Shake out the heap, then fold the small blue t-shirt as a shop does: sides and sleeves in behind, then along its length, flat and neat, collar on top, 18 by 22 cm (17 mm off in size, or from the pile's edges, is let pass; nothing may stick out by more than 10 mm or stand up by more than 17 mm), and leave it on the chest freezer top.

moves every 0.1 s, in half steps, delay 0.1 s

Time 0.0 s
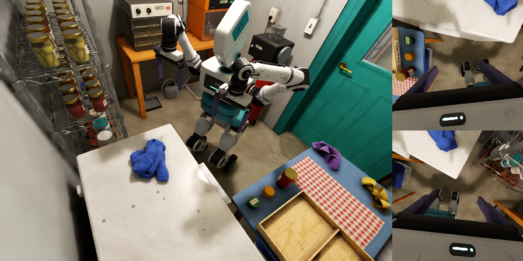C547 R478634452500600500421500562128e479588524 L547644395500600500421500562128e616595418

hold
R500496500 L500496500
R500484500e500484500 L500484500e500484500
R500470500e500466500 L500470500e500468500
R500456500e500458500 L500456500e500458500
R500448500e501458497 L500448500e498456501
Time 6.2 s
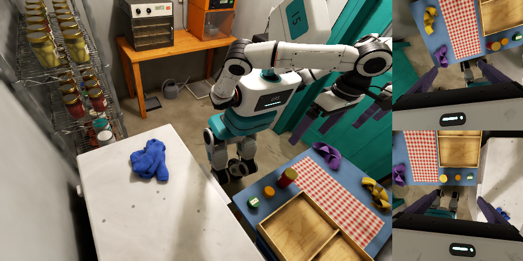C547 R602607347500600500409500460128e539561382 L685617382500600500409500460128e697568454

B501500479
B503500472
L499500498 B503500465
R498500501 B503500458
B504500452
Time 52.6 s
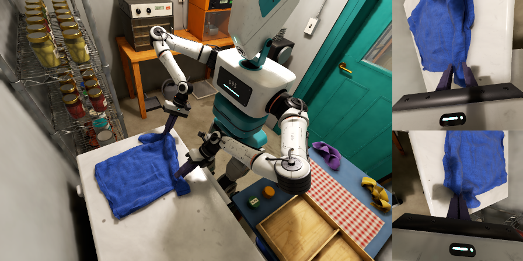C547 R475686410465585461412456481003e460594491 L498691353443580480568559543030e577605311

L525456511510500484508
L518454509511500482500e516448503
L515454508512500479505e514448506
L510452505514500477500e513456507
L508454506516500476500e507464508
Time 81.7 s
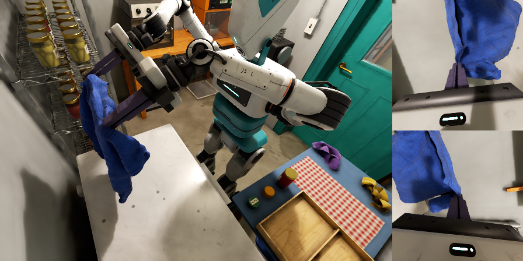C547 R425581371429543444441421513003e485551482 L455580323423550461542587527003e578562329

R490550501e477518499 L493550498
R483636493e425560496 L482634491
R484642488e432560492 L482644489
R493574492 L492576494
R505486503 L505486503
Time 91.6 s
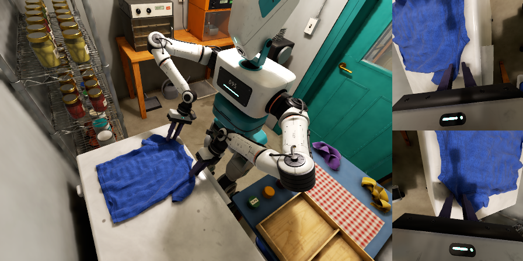C547 R482696408466589468415457470026e460595474 L514696357456588482575547547026e577602311

R506486505503502495500 L508486504503500497500
R513470508501504491506 L513470508504500492508
R519452513504508486500 L520452510507500487500
R519440515507512481504 L524440509510498484510
R512436511508518479500 L520438502512494484500
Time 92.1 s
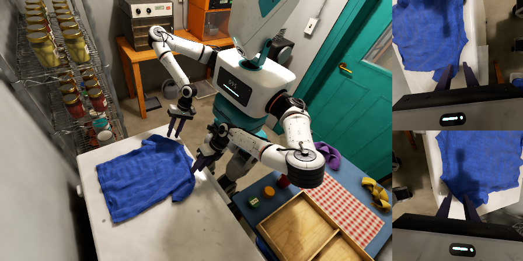C547 R484688410473592472410465473039e461589478 L517687359462591486577540549039e579596311

R500442506506526479504 L513442494514488483504
R492450502506530479500 L506448486514482485500e527466504
R489456504505530482500 L501454483515476487500
R484460503503530482500 L498462482513472488500
R480466504503530484504 L498468480511470488504
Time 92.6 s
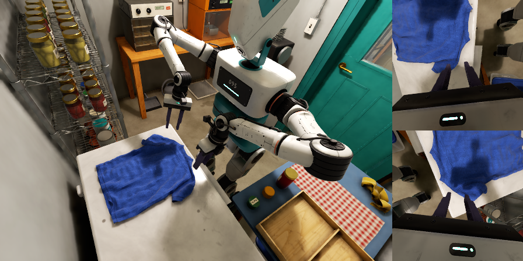C547 R484673412485597482401484496043e464580487 L519673356476597494572522565043e588586311

R478472503502530487500 L493472479512468492500
R477476501501528489500 L490476476510466493500
R475480500501528491500 L488480475508466493500
R473484500501528491500 L486484475509466495500
R471488501501528491500 L485486473507466496500e499492503
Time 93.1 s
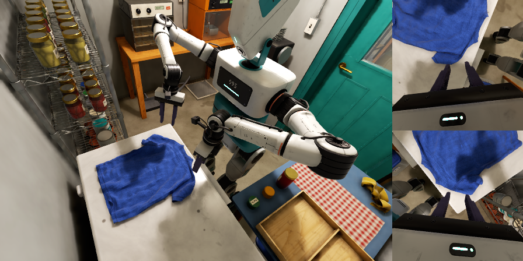C547 R477666412492599486403495523047e465580491 L517666350485599498550510586047e589585312

R470490499502528493503 L483488472507466496503e495492504
R470490497501526496500 L480490471506466498500e495496504
R468492498501526496500e503494497 L480494469506466498500
R468494498501526496500 L479494467506464498500
R465494496501526496500 L477494467503464497500
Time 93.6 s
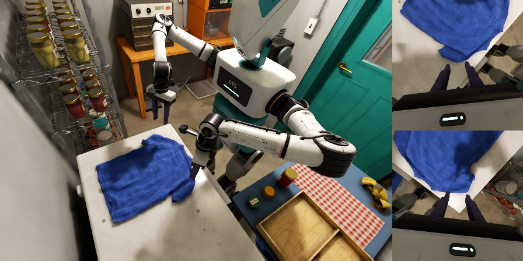C547 R469663411495599489412501547050e465580492 L512663342488599500520502598050e588584312

R463496495501526496500 L475496466503466497500
R463498495501526497500 L475498466504468499500
R471500495500522500500 L478500471502472499500
R480500496500514500500 L485500480500480500500
R487500500500508500500 L493500490501490502500
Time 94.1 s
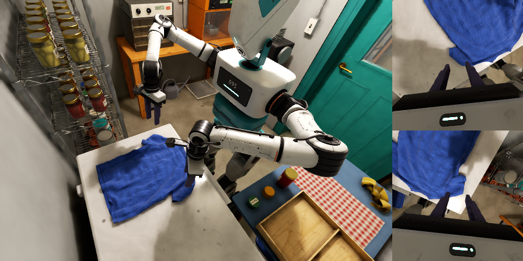C547 R460662410495599491425503566050e465580490 L506662334490600500490499599050e584584313

hold
L500498500500500500500
L500498500
hold
hold
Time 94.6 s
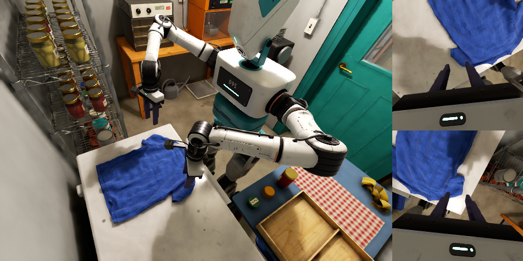C547 R459662410495599491426503567050e464580490 L505662333490599500487499599050e584584313

hold
B502500500
B504500499
R499500498 B506500498
B508500498
B509500499
B509500499
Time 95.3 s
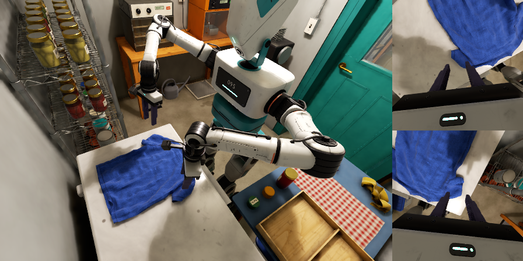C547 R457662409495599491426503568050e463580489 L503662332490599500488499599050e581584312

B509500498
B510500498
B510500498
B510500498
B509500498
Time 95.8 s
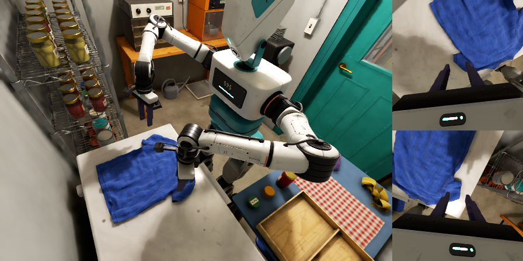C547 R452662407495599491427503568050e459580487 L498662329490599500488499599050e576584309

B508500498
B507500498
B506500499
B504500499
B502500499
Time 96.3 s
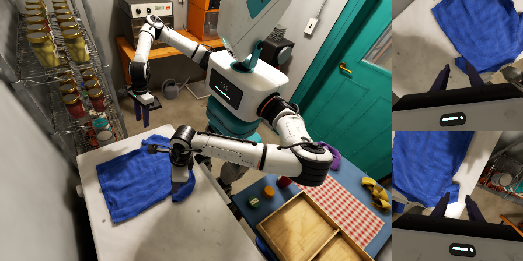C547 R449662405495599491427503569050e455580485 L494662327490599500489499599050e572584306

hold
hold
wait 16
R500502500500500500497 L500502500500500500497
R497514499502500499500 L501514497499504498500
R495530497505502496500 L503530497500510494500
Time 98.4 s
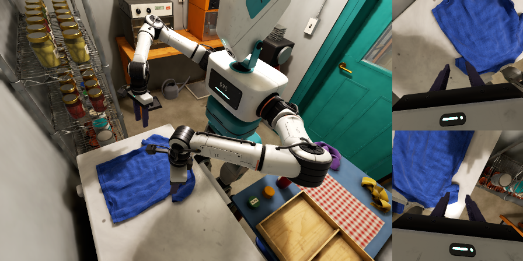C547 R448662405495599491427503569050e455580485 L493662327490599500489499599050e571584306

R494548495507504496495 L505548494499514492495
R492560496509504495492 L506560494499516490492
R492566496507502496500 L505566494499514492500
R492566496505502496500 L503566495498512494500e479526500
R495566497504502499500 L503566497499510496500e480522502
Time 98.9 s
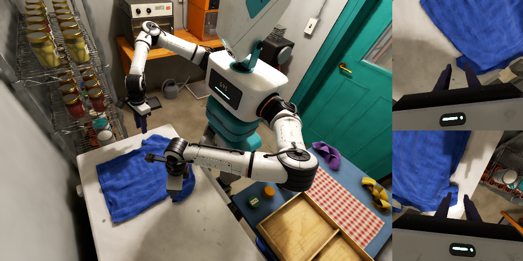C547 R446676404499600498429501571039e452586478 L494676326497600501501499600039e566591305

R497566499504500499500 L501566497499506496500
R500566500e494526481 L502566499
R500564500e495524485 L500564500
R500550500 L500552500
R500536500 L500536500
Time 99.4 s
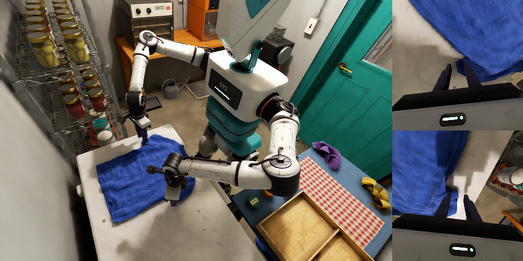C547 R446694404500600500429500571039e450594471 L495694325500600500506500600039e561598306

R500518500 L500518500
hold
hold
R500502500500502500491 L500502500500500500491
hold
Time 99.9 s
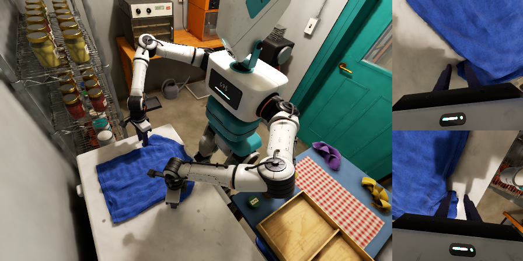C547 R446698404500600500430500571039e450596470 L495699326500600500506500600039e561601306

hold
hold
R500502500500500500492 L499500498500500500492
hold
hold
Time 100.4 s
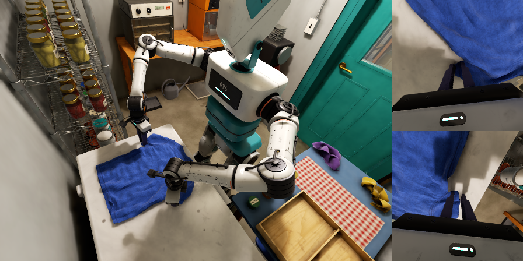C547 R446698404500600500430500571022e450596470 L495699325500600500506500600022e561601306

R498502501500500500490 L500500500500500500490
R498502501500500500490 L500500500500500500490
hold
hold
R500502500501500502494 L500502500500500500494
R500502500501500502494 L500502500500500500494
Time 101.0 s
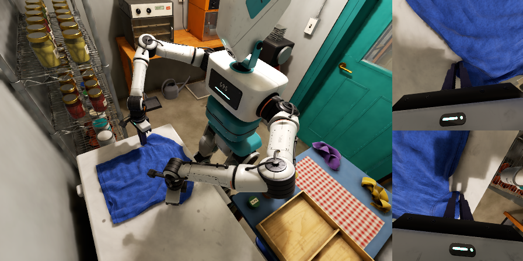C547 R446698404501600500430500571012e450597470 L495699325500600500506500600012e561601306

hold
hold
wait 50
R501494502497500497500 L500494500504498499500
R501486504494498495500 L503484501508496499500
R502478506491498492500 L507476502513492500500
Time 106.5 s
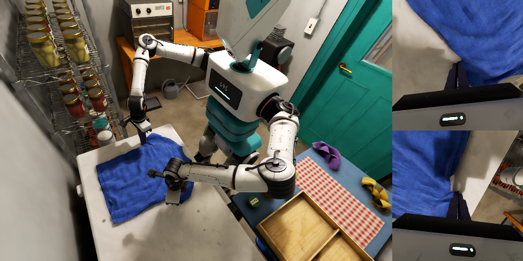C547 R446698404501600499430501571004e450596471 L495698325500600501505499600004e561601306

R504472505491498490500 L509470501515490500500
R504468505491498490500 L508468499516490499500
R502468506491498490500 L507468502517490501500
R502470508493498492500 L508470499517490501500e525494492
R502470508493498492500 L508470499517490501500
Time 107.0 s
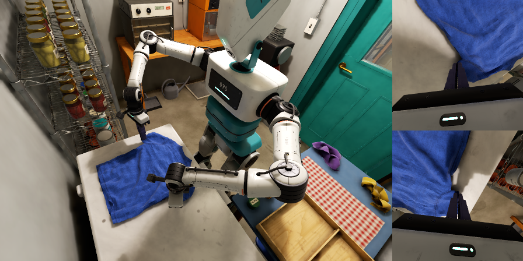C547 R447691405509599491429513569004e450596481 L497691326499599515497485599004e568601303

R501472508494498494500 L508472499517490501500
R501472508494498494500 L508472498517490501500
R499472509496498493500 L508474498517488501500
R497474509496498495500 L506474498515488501500
R496480508497498497500 L506480498513492500500
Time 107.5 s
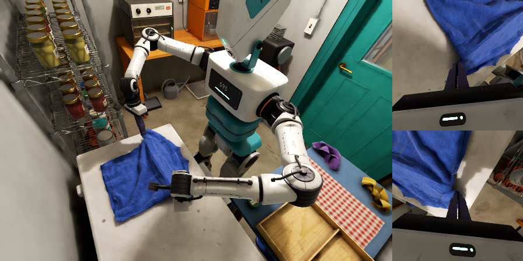C547 R447683408516598485429521567004e451595488 L499683326496595530487469594004e575601301

R500486506497496497500e503492510 L504486499509494501500
hold
L502498499
hold
L500500500
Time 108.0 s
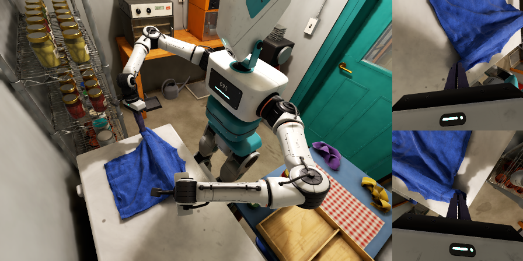C547 R447679409518597483428524565004e451594491 L500679325493593537483463591004e578601300

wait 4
R500506500 L500506500502500499500
R498514501 L501514497503500501500
R498522501499500498500 L501524497504500501500
R498528501 L501528497504500501500
R498530501497498499500 L499530496
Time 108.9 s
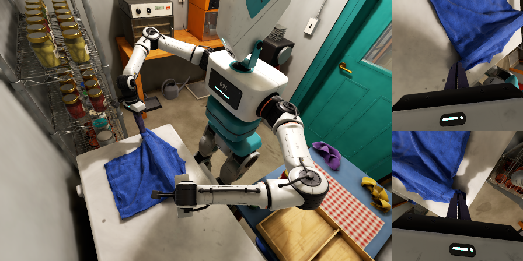C547 R446682409518597483428525565004e451596490 L500682325493592538483461591004e578603300

R496532501 L499532496503500501500
R494530502500498500500 L497530497
R493530498500496500500 L494530494
R491530497500496500500 L491528492500504500500
R488528495500496500500 L491526492e478506505
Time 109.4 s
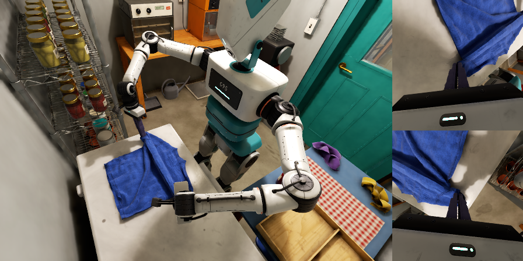C547 R445691409520597483427526563004e450600489 L499691324492591540484459590004e577607300

R490522495 L494522494498504501500
R492516496500498500522 L494516494498504501522
hold
hold
hold
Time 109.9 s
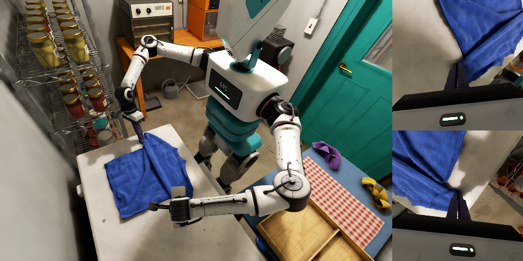C547 R443696408520596483426526561004e449603486 L498696322494591540487459590004e573609301

hold
L500500500
hold
hold
R500498500501500502503 L500498500500500500503
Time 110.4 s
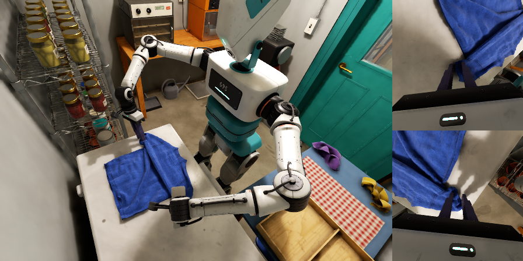C547 R443696408520597483426526561026e449603486 L498696322494591540487459590026e573609301

R497486503 L503486495498498501500
R493472504501504504508 L503470489496498501505
R489452504501508508500e506468513 L503454482492496502500
R486440502501508510513e508460512 L498442480489494504505
R483436493502508512500e508462506 L487436479485492505500
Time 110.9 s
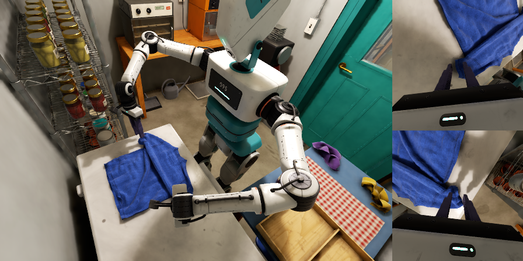C547 R441688409515597483427522564039e450599488 L498688319491593536485463592039e576606300

R482438483500510513504e506464494 L474438479482488504504
R476444472500510513500 L464444480482488504500
R471448463500510513503 L455450483485488505500
R467454456500510513500 L446456483485486505500
R462460453499510511500 L443460487485486505505
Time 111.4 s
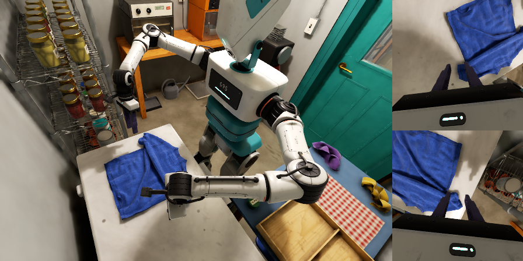C547 R435672402502598482431514571046e452590486 L489672314484597520476477594043e575597302

R459466450499508511500 L438466490485486505500e456472520
R460472448499508511503 L434472491487486504500e451476524
R460478446499506511500 L433476494487486504500e450482526
R458482446497506509500 L434480496487486506500e448488527
R458486446497506509500 L430484497487486506500e445488532
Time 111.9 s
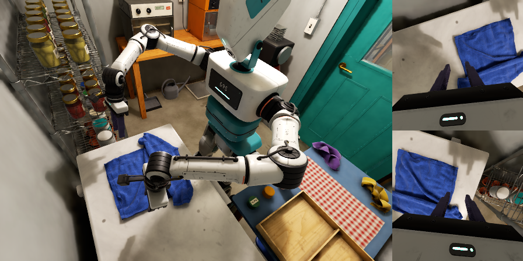C547 R424664388491598482435508576049e452586472 L472664311479598504464489593048e562590307

R460488448499506509500 L432488496489486506503e442492535
R467492456498504507500 L445494499490488503500
R478496469497502505500 L462498499492492502500
R489500485499502504500 L479498500
hold
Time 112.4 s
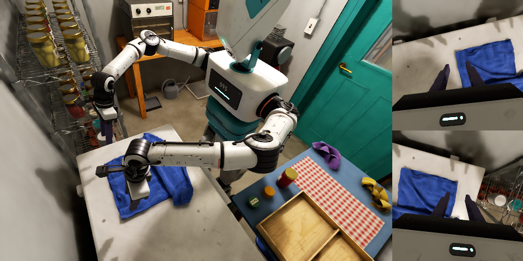C547 R416662376485597481438505578049e454588459 L457662311477597493455495589051e548589316

hold
hold
hold
hold
hold
R499510496499502503500 L497510499499498503497
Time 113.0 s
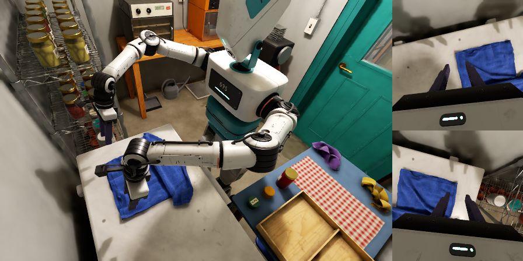C547 R415662376484597482438505578049e454588458 L457662311476597493455495589051e548589316

R500524494497504505493 L496524499497496503491
R501540489498506507500 L494540495493492504500
R498550486499508509490 L492550496491492505488
R498556486499508509500 L490554495493492504500
R496556487499508509497e502512480 L490556495493492504497e489516506
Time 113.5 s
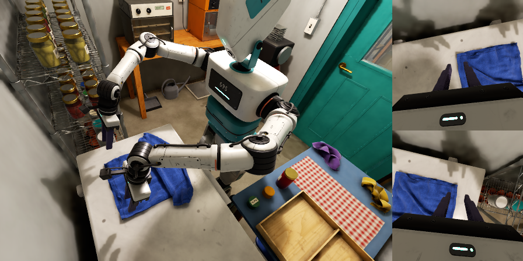C547 R415670374478596481442503581039e454590456 L456670310474596488451498587039e547592316

R494554487498506507500 L489556493493494504500e487516506
R494554489499504504500 L490554495495496504500e487520506
R493554490499502504500 L489556493
R490554488499502503500 L487554492499498503500
R490554488 L487554493
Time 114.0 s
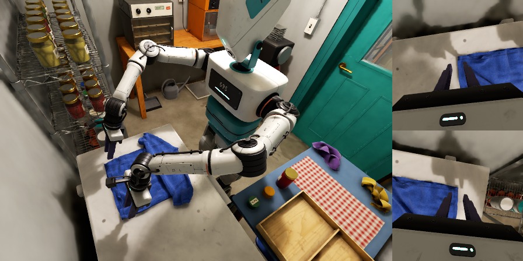C547 R414685371472594482446500584036e454596451 L453685308472594482447500585036e543598317

R491554490 L489552493
R490544495 L489542493
R492530496 L492530496
R496514499 L495516497
hold
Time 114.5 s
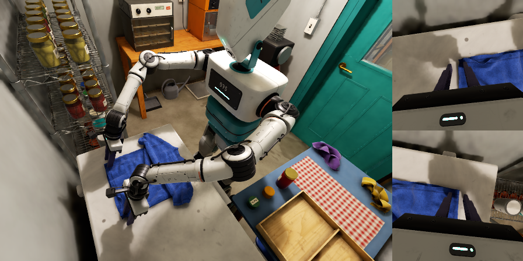C547 R411698369472594481446500584036e455605446 L450697307471594482446500584036e540607319

hold
R500502500500500500492 L500500500500500500492
hold
hold
hold
R500502500503500501493 L500502500500500500493
